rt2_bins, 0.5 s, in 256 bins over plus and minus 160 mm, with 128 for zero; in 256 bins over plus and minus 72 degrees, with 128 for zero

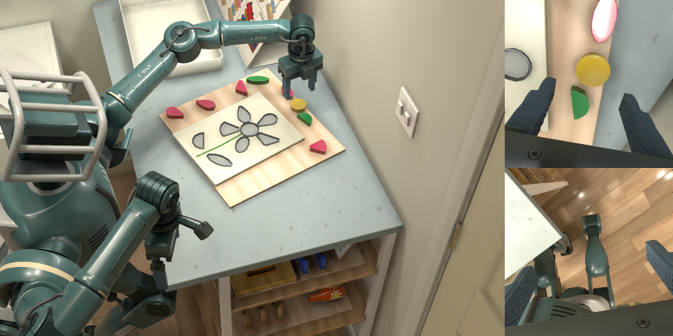R 312 -164 1113, 0 0 -100, 0 -100 0, 110. L 529 514 944, 1 1 -100, 84 55 1, 66. Base. Camera 564 -924 2321, -7 64 -77, 99 11 0

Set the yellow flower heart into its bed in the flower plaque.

0 128 128 128 128 128 128 0 128 132 123 128 129 130 103 128 128 128
